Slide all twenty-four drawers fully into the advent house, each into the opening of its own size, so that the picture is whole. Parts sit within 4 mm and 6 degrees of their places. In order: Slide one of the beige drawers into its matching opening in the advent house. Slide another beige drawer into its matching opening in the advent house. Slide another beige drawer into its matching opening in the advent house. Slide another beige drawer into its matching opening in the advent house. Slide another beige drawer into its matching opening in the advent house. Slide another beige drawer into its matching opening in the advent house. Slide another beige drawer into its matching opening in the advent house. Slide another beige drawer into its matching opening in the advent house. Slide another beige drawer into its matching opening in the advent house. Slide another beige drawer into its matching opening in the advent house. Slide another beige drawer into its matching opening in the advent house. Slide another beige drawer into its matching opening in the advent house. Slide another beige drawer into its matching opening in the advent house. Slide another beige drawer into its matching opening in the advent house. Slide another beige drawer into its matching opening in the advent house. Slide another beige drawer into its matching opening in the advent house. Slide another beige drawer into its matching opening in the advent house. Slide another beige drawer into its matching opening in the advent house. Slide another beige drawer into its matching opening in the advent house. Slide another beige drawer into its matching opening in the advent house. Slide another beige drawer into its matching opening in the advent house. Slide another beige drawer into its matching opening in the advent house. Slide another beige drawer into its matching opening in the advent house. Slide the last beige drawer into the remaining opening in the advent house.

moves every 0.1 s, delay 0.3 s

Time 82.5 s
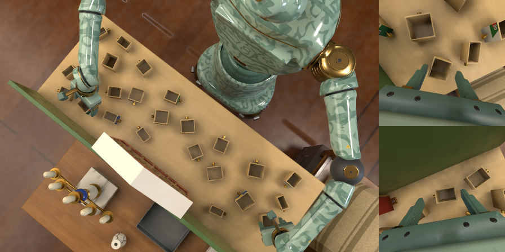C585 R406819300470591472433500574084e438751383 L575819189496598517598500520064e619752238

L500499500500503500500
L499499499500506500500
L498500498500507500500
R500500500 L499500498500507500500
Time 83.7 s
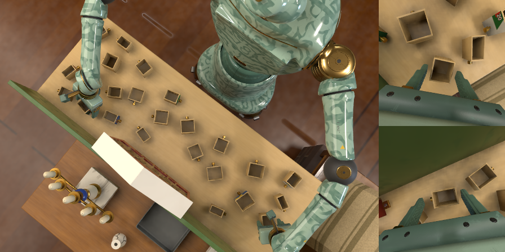C585 R404828299469591473434500575084e439755380 L574824189498598518600500509064e615755238

R499505500 L501503501
R500503500500500500460 L501502501500500500460
R501501500500500500460 L501500500500501500460
R501500500500500500460 L500499500500501500460
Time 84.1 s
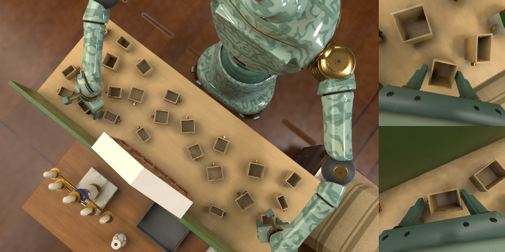C585 R404833299469591473434499575084e439758378 L574828189498598518600500509064e615756238

R500500501500500500490 L500499500499500500490
R500499501500500500490 L500499500499499500490
R500497501500500500490 L500495500500496500490
R500493500500499500500 L499491501500491500500
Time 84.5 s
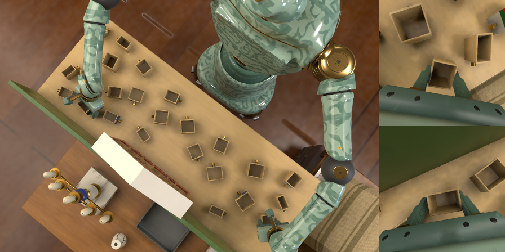C585 R404834299469591473434499575066e439758378 L574828189498598517600500508047e615756238

R502491501500493500500e498493505 L500491502500479500500
R503492503500486500500 L501494502500467500500
R504495504500482500500 L502497502500461500500
R505499505500480500500 L502499503500459500500e520493503
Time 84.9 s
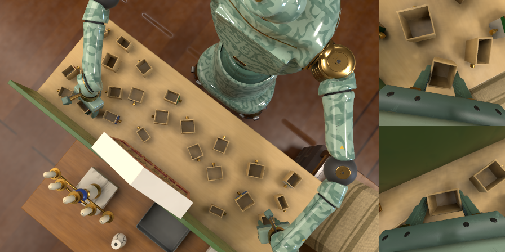C585 R404832299470591472431499572066e439757379 L574825189496599517597500525047e617754238

R505501505500481500500 L501501502500459500500
R504503504499483500500 L501502501500463501500
R502505502500489500500 L501505501500473501500
R501506501500495500500 L500506500500484500500
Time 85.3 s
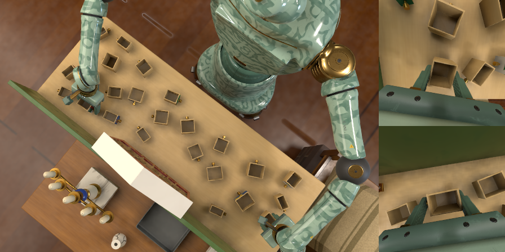C585 R406831301478591466415499552066e438756383 L574825190488599512570500572047e624752239

R501505500 L500505500
R500504501500500500512 L500504500500498500512
hold
hold
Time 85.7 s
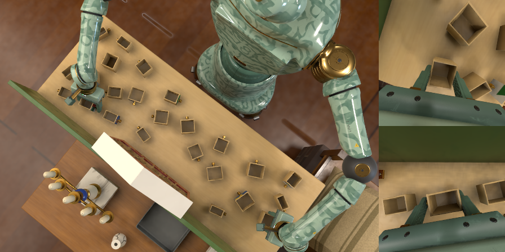C585 R407833301484591463408500540066e439758385 L575827190484598507541500591047e628752240

hold
hold
hold
R501498500
